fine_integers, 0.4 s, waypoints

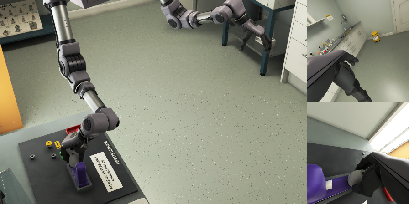R 420 -458 851, 0 0 -100, -85 -52 0, 33, tips 10 22 124, 23 70 125, 5 70 125, -12 43 55, -28 40 51. L 576 429 1061, 13 -4 -99, -86 -50 -9, 96, tips 15 12 123, 26 -105 124, 5 -106 125, -16 -106 122, -40 -102 103. Base. Camera 1515 -968 1990, -61 52 -60, 66 75 -2
42049,-45836,85054,27362,-15391,16,3326,1049,2168,12410,2257,7026,12508,500,6963,12520,-1176,4258,5529,-2774,4014,5083,57640,42909,106086,-26846,15544,-2007,9600,1504,1197,12309,2592,-10542,12444,500,-10618,12530,-1612,-10634,12168,-3972,-10202,10318,0,0,0

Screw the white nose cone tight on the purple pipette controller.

42072,-45825,85252,27364,-15402,13,3687,1097,1920,12404,2270,7363,12509,500,7195,12522,-1165,4262,5521,-2753,4021,5076,57670,42900,106067,-26845,15544,-2008,9600,1500,1195,12310,2592,-10540,12445,500,-10616,12531,-1612,-10634,12168,-3972,-10201,10319,-3,-10,0
